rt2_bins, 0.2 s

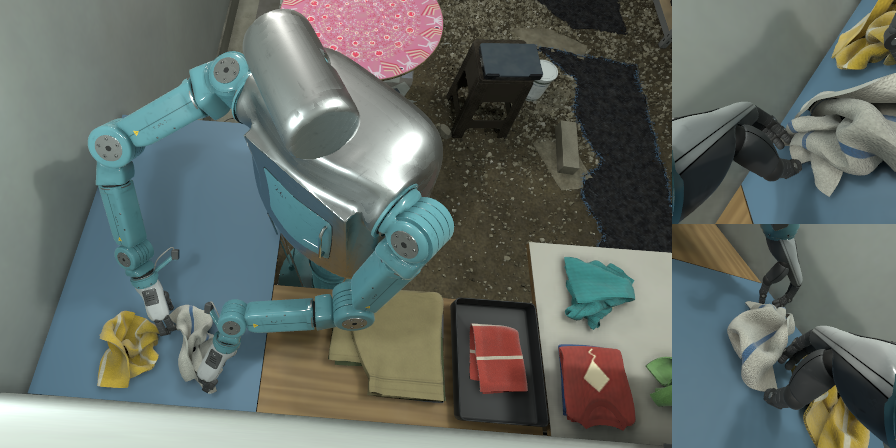R 492 -155 25, 7 12 -99, 52 84 14, 44, tips 15 17 124, 21 77 126, 4 76 125. L 499 44 25, 10 3 -99, -96 -25 -11, 29, tips 15 -25 125, 21 -69 126, 4 -69 125. Base. Camera 371 325 1213, -31 -26 -92, -68 73 2

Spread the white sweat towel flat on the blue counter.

0 126 130 126 128 128 128 138 128 128 128 128 128 128 128 128 128 128 127 126 128 128 128 177 128 128 128 128 128 128 128 128 128 128 128 128
